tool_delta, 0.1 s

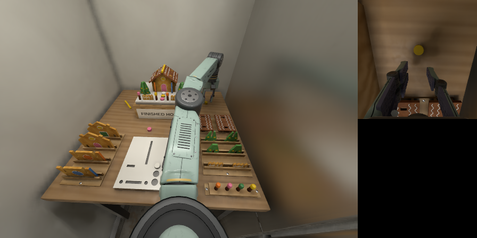R 188 441 665, 0 100 0, 100 0 -4, 38. Base. Head 0 43. Camera 505, 0 68 73, 100 0 0

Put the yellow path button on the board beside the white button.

R501500502500500500501 B532499501
